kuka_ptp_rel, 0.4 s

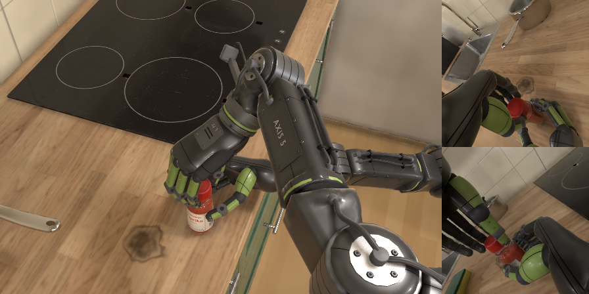R joints 28 3 -33 94 0 -38 100, 605 58 53, 44 87 -23, 89 -45 -1, 36, tips 15 19 124, 21 70 126, 4 70 125, -13 69 122, -28 88 110. L joints 95 7 -89 67 57 -102 98, 609 59 105, 0 2 -100, -73 -69 -2, 31, tips 16 -23 124, 21 -68 126, 4 -69 125, -12 -63 122, -28 -65 109. Torso joints 402. Camera 412 507 737, 22 -63 -74, -94 -34 1

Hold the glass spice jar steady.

R: PTP_REL {A1 0.05, A2 0.02, A3 0.01, A4 -0.07, A5 0.08, A6 0.03, A7 -0.01}
R: GRIP(20.7)
R: SET_thumb({thumb_x 0.4, thumb_y 1.2, thumb_z -1.0})
R: SET_index({index_x 0.1, index_y -0.8, index_z -0.9})
L: PTP_REL {A1 -1.44, A2 13.95, A3 2.68, A4 13.70, A5 4.40, A6 23.71, A7 -36.93}
L: GRIP(17.0)
L: SET_thumb({thumb_x -0.7, thumb_y 8.0, thumb_z 2.0})
L: SET_index({index_x -0.1, index_y -3.9, index_z 0.9})
L: SET_middle({middle_x -0.1, middle_y -1.8, middle_z 0.9})
